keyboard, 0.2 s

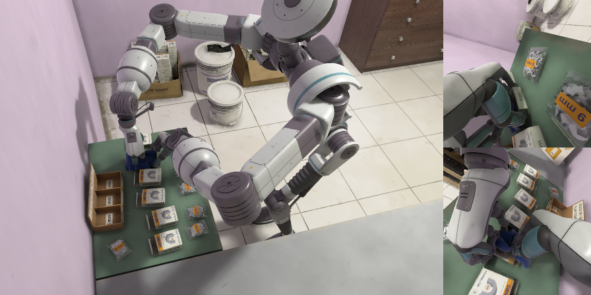R -301 1187 1016, -4 95 31, 17 31 -94, 0, tips 20 49 154, 31 64 155, 5 63 154. L -247 1216 1035, -59 80 -12, 19 -1 -98, 40, tips 22 -16 150, 22 -99 149, 9 -55 78. Base. Camera 2036, 2 74 67, 100 -3 0

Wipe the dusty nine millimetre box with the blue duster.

R> d1 r1 s9 L> x15
